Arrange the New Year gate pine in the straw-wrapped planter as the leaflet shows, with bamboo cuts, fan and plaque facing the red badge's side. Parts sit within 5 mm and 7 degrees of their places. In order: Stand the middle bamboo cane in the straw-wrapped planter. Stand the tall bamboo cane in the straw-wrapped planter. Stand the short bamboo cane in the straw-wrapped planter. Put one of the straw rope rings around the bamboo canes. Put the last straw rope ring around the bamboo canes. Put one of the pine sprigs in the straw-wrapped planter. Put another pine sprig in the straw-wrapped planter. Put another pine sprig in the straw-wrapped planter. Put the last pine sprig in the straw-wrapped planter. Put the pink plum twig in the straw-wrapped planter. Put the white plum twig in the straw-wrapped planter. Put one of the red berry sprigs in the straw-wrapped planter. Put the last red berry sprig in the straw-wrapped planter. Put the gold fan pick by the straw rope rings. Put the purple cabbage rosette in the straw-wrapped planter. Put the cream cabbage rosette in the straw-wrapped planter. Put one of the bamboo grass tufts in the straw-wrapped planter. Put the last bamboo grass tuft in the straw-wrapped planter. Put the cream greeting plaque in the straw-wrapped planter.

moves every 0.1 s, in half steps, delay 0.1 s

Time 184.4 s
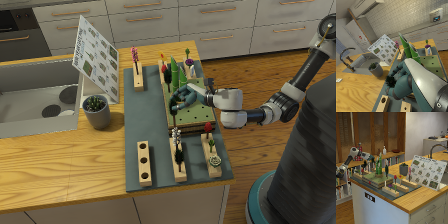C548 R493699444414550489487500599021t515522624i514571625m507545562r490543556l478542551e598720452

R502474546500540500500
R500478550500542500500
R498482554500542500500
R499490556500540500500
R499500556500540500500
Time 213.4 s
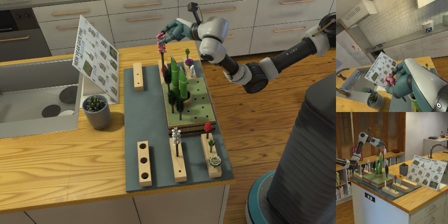C548 R486657483413550498498500600015t515526624i515567625m506545563r490543556l478542551e572699470

R581534448500528500500
R570562461500524500500
R557584473502520499500
R543600484502516499500
R527602490500510500500
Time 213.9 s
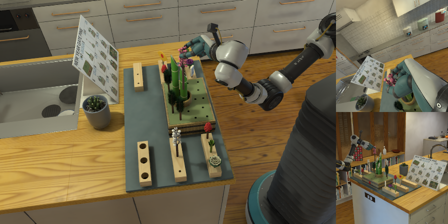C548 R505667472415550519522501598015t515526624i515567625m506545563r490543556l478542551e583708455

R517596493500506500500
R511578494
R508558497
R504534499
R502514499
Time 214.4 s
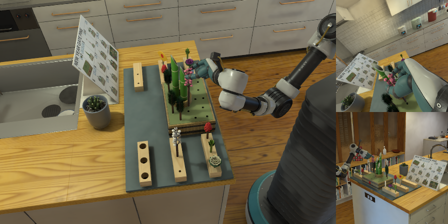C548 R509689471416549523527500596015t515526624i515567625m506545563r490543556l478542551e595721458

hold
hold
R504496499
R504498499
R504510499
R503522498
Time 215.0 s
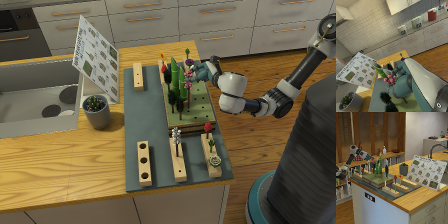C548 R509692471416550523527500596015t515526624i515567625m506545563r490543556l478542551e596722459

R503522498t502514497
R503512498
R503506500
R503506500
hold
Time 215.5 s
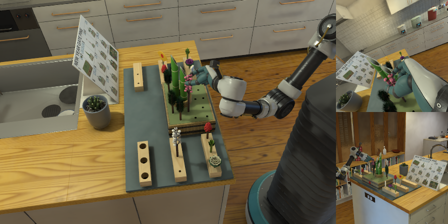C548 R509696470416550523527500596015t515526624i515567625m506545563r490543556l478542551e598724460

hold
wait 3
R502496499
R500498500
hold
hold
